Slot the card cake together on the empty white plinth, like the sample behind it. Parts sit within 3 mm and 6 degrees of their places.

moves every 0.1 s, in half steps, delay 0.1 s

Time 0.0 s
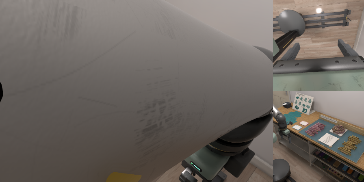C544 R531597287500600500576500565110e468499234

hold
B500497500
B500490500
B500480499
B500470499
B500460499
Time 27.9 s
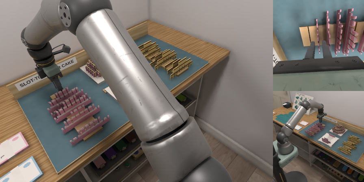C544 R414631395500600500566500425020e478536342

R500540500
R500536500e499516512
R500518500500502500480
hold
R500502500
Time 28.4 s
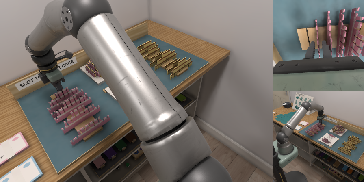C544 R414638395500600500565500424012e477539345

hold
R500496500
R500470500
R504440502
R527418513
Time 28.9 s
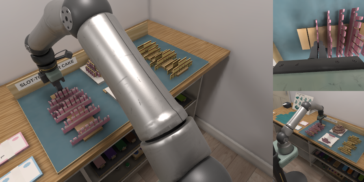C544 R414635395500600500565500424002e478538344

R553414527
R582426532
R601446530
R615470527
R619496523e570466497
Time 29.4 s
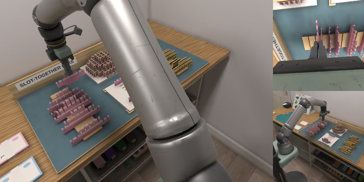C544 R431615402500600500565500424002e490526340

R619516523
R619530523
R611542523
R607550526
R591552529
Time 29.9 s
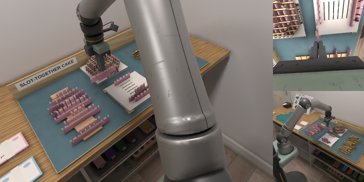C544 R464620408500600500565500424002e507520341

R571548529
R544542522
R521532512
R507518505
hold
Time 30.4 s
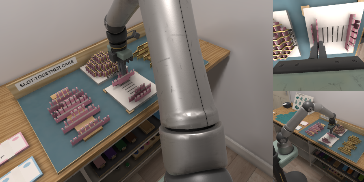C544 R480633415500600500565500424002e513524347

R500500500
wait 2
R500502500
R500504500
R500508500e506504503
R500510500
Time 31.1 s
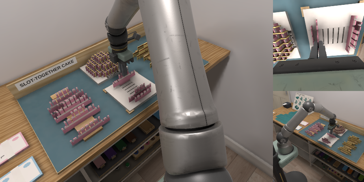C544 R481634415500600500565500424002e513525347

R500510500
R500510500
R500512500
R500508500
hold
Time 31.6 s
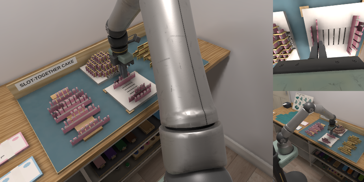C544 R481637415500600500565500424002e513526349

R500500500
hold
R500500500500500500510
R500500500500500500507
hold
R500484500
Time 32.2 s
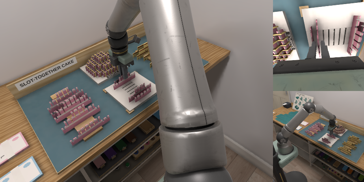C544 R481637415500600500565500424012e513526349

R500460500
R492442485
R482438464
R471450434
R461472409500498500511
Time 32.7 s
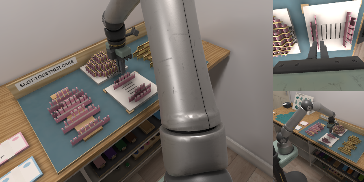C544 R479626411500600500565500424009e513520342

R454490396e490458441
R451502392e489466447
R453512394e485472451
R453516394
R454520396
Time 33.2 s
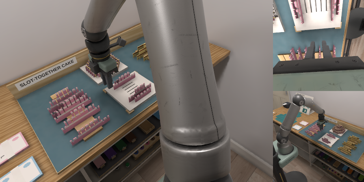C544 R465624380500600500566500425020e509508324

R454522398
R459522406
R466520419
R474516438
R480512456
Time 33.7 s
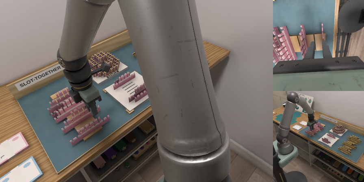C544 R455629356500600500566500424020e504505316

R488508475
R495504490
hold
hold
R500520500
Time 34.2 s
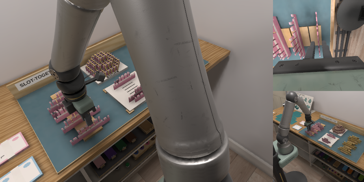C544 R453631350500600500566500425020e502505315

R500540500
R500536500
R500518500500500500480
R500506500
R500502500
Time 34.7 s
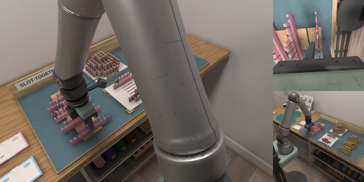C544 R452638350500600500566500425006e499508319

hold
R500496500
R500470500e521488486
R504442504
R526430524
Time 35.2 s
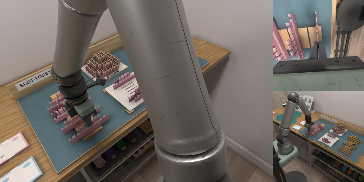C544 R453631350500600500566500424002e503505315

R547434546
R561448564
R568464576
R570482584
R571496586
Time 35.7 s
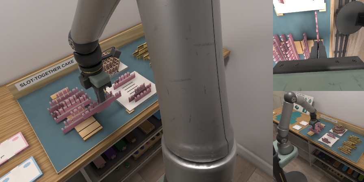C544 R467619366500600500566500425002e511502312

R570510584
R570522582e523520552
R568532580e524526558
R566538574e522528556
R556538561
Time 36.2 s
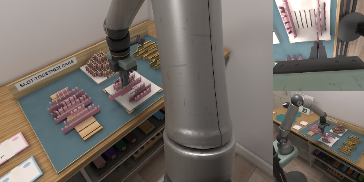C544 R487624389500600499566500425002e517507325

R545536546
R529532527
R513528513
R502516504
hold
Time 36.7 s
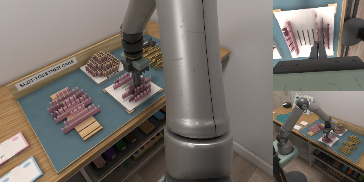C544 R495633398500600500566500425002e520514335

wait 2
R500500500
R500502500
R500504498
R500508498
R500510500
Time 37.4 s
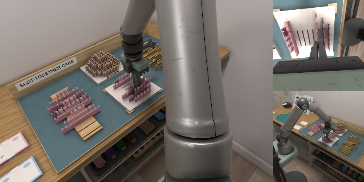C544 R495634398500600500566500424002e520514336

R500510500
R500510500
R500514500
R500510500
hold
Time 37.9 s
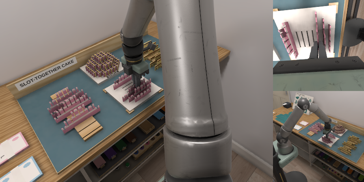C544 R495637398500600500566500425002e519515337

hold
hold
R500500500500500500510
R500500500500500500507
hold
hold
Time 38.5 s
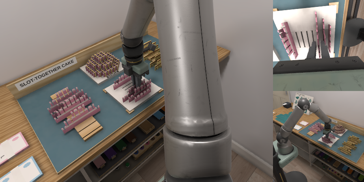C544 R495637398500600500566500424011e519515337

R500492500
R500468500
R494446499
R474434497
R445438495
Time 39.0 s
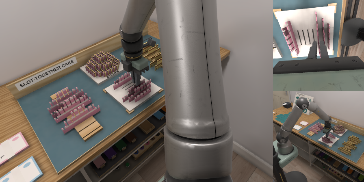C544 R495630398500600500566500424009e520513334

R411456491
R386474487500502500511e462504500
R378486484
R380492482
R375500480
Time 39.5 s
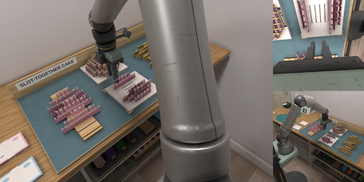C544 R470619394500600500565500424020e511512330

R377508478
R381518473
R391528471
R407536471e449532515
R429540473
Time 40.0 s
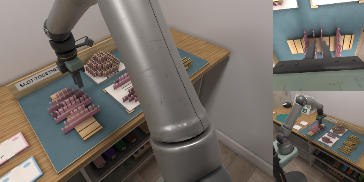C544 R436623387500600500565500424020e493519334

R453536476
R474528484
R491514493
hold
hold
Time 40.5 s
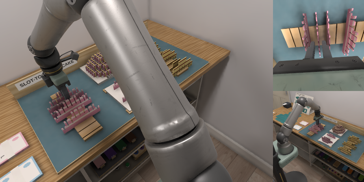C544 R425631382500600500565500424020e486524335

R500500500
R500508500
R500528500
R500538500
R500528500
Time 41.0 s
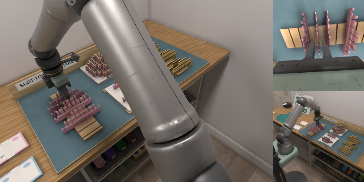C544 R425635382500600500565500424020e484526337

R500514500500500500480
hold
hold
hold
R500488500
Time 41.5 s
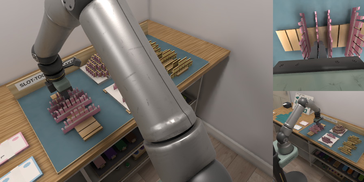C544 R425638382500600500565500424002e484527337

R500460500
R509432505
R529418513
R556420523e553462483
R582440532e561466490
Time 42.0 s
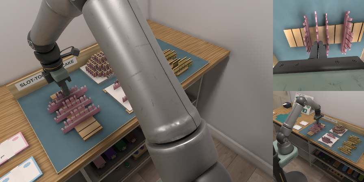C544 R428625383500600500565500424002e488521333

R599464543
R605484546
R607500548
R607514550
R606524552
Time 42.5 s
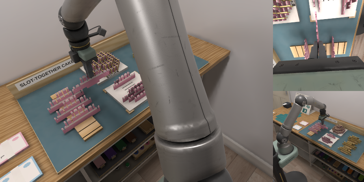C544 R454616395500600500565500424002e504514332

R599536551
R589546550e538522536
R571552543
R551550533
R528542519
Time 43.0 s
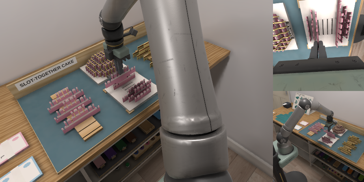C544 R480627409500600500565500424002e514519341

R511530509
R502514502
hold
hold
hold
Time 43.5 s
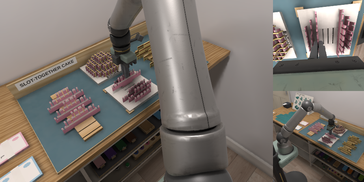C544 R484633411500600500565500424002e514522345

hold
R498502500
R498506500
R500510498
R500510498
R500510500
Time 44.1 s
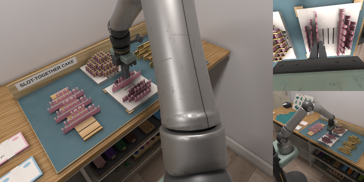C544 R483635411500600500565500424002e514522345

R500512500
R500512500
hold
hold
R500500500500500500510
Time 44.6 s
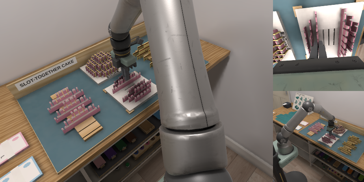C544 R483637411500600500565500424002e514524346

R500500500500500500507
hold
hold
hold
R500484500
